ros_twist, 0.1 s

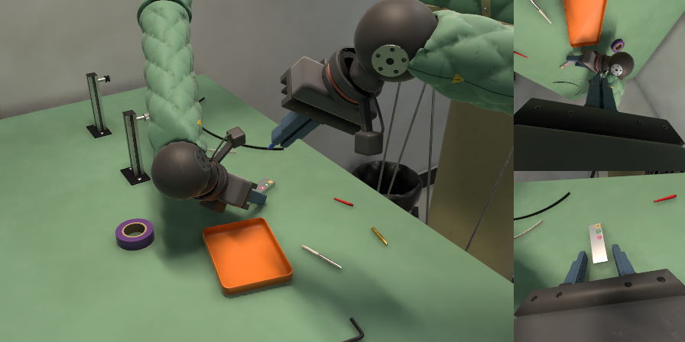R 660 -74 16, -76 -19 -63, -24 97 0, 46. L 732 98 230, 17 -64 -75, 81 -34 48, 3. Camera 1158 562 563, -54 -66 -53, -77 64 -1

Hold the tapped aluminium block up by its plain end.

right_twist: {linear: {x: -0.008, y: -0.007, z: -0.006}, angular: {x: 0.01, y: -0.07, z: 0.00}}
right_gripper: {position: 0.006}
left_twist: {linear: {x: 0.000, y: 0.000, z: 0.000}, angular: {x: 0.00, y: 0.00, z: 0.00}}
left_gripper: {position: 0.000}
